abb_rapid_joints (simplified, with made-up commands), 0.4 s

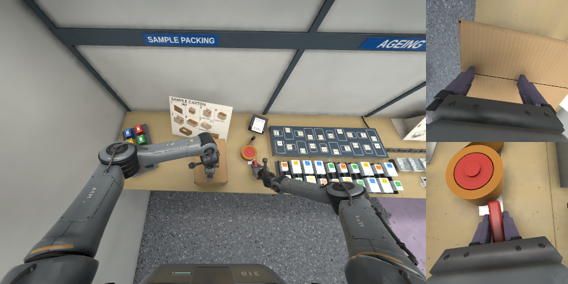R joints 43 37 -120 66 13 -24 -79, 453 -293 821, 57 8 -82, 15 -99 0, 28. L joints 63 12 -98 83 -73 -25 71, 396 16 1005, 0 0 -100, 100 2 0, 94. Torso joints 691. Base. Head 0 67. Camera 218 0 1799, 39 0 -92, 0 -100 0
T_ROB_R: MoveAbsJ [43.4,37.2,-120.2,65.9,13.3,-24.0,-79.2], v10, fine, tool0;
T_ROB_R: g_MoveTo 28.2;
T_ROB_L: MoveAbsJ [62.5,11.5,-97.9,83.0,-72.9,-25.0,70.6], v10, fine, tool0;
T_ROB_L: g_MoveTo 93.9;
Set_torso [690.5];
Set_base [0.0,0.0,0.0];
Set_head [0.1,67.0];

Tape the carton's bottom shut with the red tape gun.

T_ROB_R: MoveAbsJ [44.6,39.0,-120.2,69.3,12.8,-25.2,-80.0], v40, fine, tool0;
T_ROB_R: g_MoveTo 0.0;
T_ROB_L: MoveAbsJ [62.2,11.5,-98.1,82.6,-72.3,-25.0,70.2], v10, fine, tool0;
T_ROB_L: g_MoveTo 94.0;
Set_base [0.0,-0.2,0.0];
